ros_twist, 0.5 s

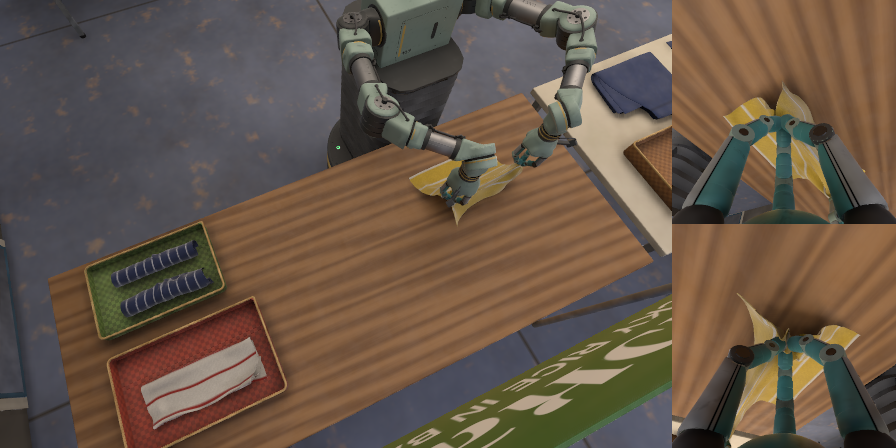R 607 -127 109, 0 0 -100, -100 -2 0, 4, tips 0 -7 147, 9 7 147, -9 7 147. L 599 133 130, 0 0 -100, 100 2 0, 0, tips 0 3 147, 3 -7 147, -8 -5 143. Base. Camera 933 -688 1203, -34 16 -93, 42 91 1

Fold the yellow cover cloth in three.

right_twist: {linear: {x: 0.000, y: 0.001, z: 0.066}, angular: {x: 0.00, y: 0.00, z: 0.00}}
right_gripper: {position: 0.014}
right_thumb: {thumb_x: 0.000, thumb_y: 0.000, thumb_z: 0.000}
right_index: {index_x: 0.000, index_y: 0.000, index_z: 0.000}
right_middle: {middle_x: 0.000, middle_y: 0.000, middle_z: 0.000}
left_twist: {linear: {x: 0.002, y: -0.002, z: 0.045}, angular: {x: 0.00, y: 0.00, z: -0.02}}
left_gripper: {position: 0.014}
left_thumb: {thumb_x: 0.000, thumb_y: 0.000, thumb_z: 0.000}
left_index: {index_x: 0.000, index_y: 0.000, index_z: 0.000}
left_middle: {middle_x: 0.000, middle_y: 0.000, middle_z: 0.000}
cmd_vel: {linear: {x: 0.000, y: 0.000}, angular: {z: 0.000}}
